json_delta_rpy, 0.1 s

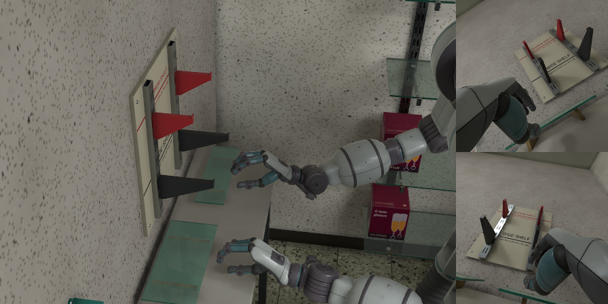R 625 -242 96, 88 38 -29, 35 -10 93, 30, tips 22 33 153, 30 84 155, 6 83 155. L 597 118 77, 88 -6 -47, -47 2 -88, 31, tips 22 -32 153, 30 -83 155, 6 -84 154. Base. Camera 383 1303 1256, 15 -81 -56, -98 -18 0

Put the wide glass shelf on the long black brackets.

{"right": {"position": {"x": -2.9, "y": -17.7, "z": -8.1}, "rotation": {"roll": -2.3, "pitch": 1.2, "yaw": -3.3}, "grip": 0.26}, "left": {"position": {"x": 5.1, "y": -6.6, "z": -8.9}, "rotation": {"roll": 0.2, "pitch": -0.2, "yaw": 0.8}}}
